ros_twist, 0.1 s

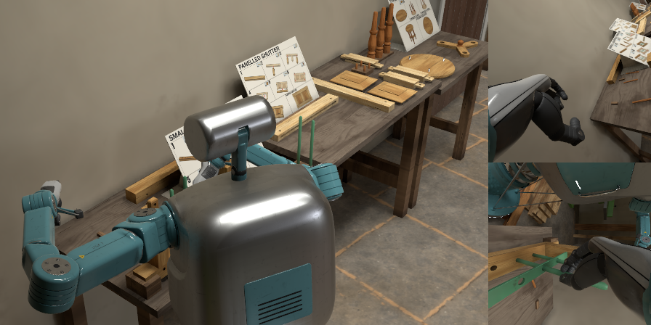R 426 10 232, 48 43 -76, -75 65 -11, 3, tips 15 35 124, 23 51 124, 7 56 126. L 362 402 352, 41 -11 -91, -87 23 -42, 28, tips 16 -17 107, 16 -77 107, 6 -44 74. Base. Camera -1162 591 1387, 77 -37 -52, -44 -90 0

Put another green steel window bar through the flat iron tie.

right_twist: {linear: {x: 0.003, y: -0.002, z: -0.055}, angular: {x: 0.00, y: 0.00, z: 0.00}}
right_gripper: {position: 0.000}
right_thumb: {thumb_x: 0.000, thumb_y: 0.000, thumb_z: 0.000}
right_index: {index_x: 0.000, index_y: 0.000, index_z: 0.000}
right_middle: {middle_x: 0.000, middle_y: 0.000, middle_z: 0.000}
left_twist: {linear: {x: 0.000, y: 0.000, z: 0.000}, angular: {x: 0.00, y: 0.00, z: 0.00}}
left_gripper: {position: 0.028}
left_thumb: {thumb_x: 0.000, thumb_y: 0.000, thumb_z: 0.000}
left_index: {index_x: 0.000, index_y: 0.000, index_z: 0.000}
left_middle: {middle_x: 0.000, middle_y: 0.000, middle_z: 0.000}
cmd_vel: {linear: {x: 0.000, y: 0.000}, angular: {z: 0.00}}
